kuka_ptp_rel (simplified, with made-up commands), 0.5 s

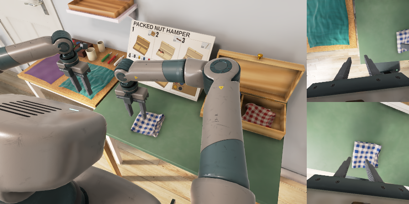R joints 95 -2 -101 90 -86 82 -88, 526 126 844, 0 -6 -100, -2 -100 6, 56. L joints 99 65 -96 112 94 -91 43, 535 394 918, 0 0 -100, -8 -100 0, 52. Torso joints 624. Base. Camera 28 -169 1569, 61 26 -75, 33 -94 -5

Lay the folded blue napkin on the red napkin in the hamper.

R: PTP_REL {A1 -0.07, A2 -0.29, A3 0.02, A4 -0.38, A5 -0.01, A6 0.06, A7 -0.08}
R: GRIP(56.5)
L: PTP_REL {A1 -0.20, A2 0.32, A3 0.19, A4 -0.06, A5 0.05, A6 0.06, A7 -0.20}
